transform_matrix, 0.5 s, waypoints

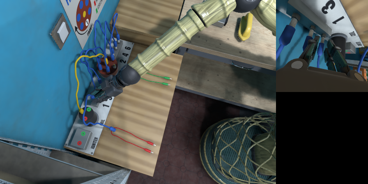R 1049 -56 94, 67 29 -69, -38 93 2, 27. Camera 827 219 953, 4 -36 -93, -99 -15 2
matrix: -0.642 -0.379 0.667 1.049 -0.250 0.925 0.285 -0.056 -0.725 0.017 -0.688 0.094; gripper: 0.027

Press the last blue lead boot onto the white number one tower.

matrix: -0.643 -0.378 0.666 1.032 -0.248 0.925 0.286 -0.063 -0.725 0.018 -0.689 0.099
